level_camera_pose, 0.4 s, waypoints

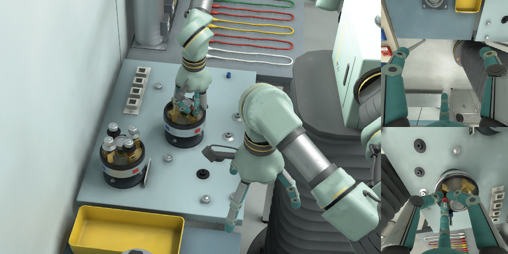R 25 1137 1231, 1 100 0, -61 0 80, 8, tips 0 -11 146, 11 7 146, -11 7 146. L 137 938 760, 0 100 0, -40 0 92, 142, tips 0 82 147, 71 -41 147, -71 -41 147. Base. Camera 1266, 1 70 71, 100 -2 0
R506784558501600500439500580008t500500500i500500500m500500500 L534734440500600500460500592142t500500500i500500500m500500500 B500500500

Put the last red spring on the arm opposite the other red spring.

R506785558501600500440500580000t500510495i488493493m513494493
